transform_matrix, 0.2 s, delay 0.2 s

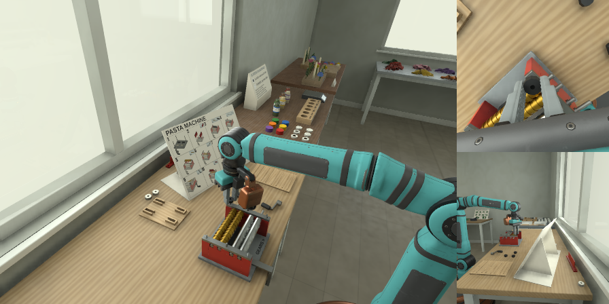R 615 -69 121, 1 0 -100, -50 -87 0, 23. Base. Camera 358 576 740, 34 -78 -53, -90 -43 6
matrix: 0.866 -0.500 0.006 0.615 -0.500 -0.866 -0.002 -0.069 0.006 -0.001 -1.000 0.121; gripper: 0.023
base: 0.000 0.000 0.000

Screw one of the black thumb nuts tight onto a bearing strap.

matrix: 0.866 -0.500 0.007 0.615 -0.500 -0.866 -0.001 -0.071 0.006 -0.002 -1.000 0.121; gripper: 0.000
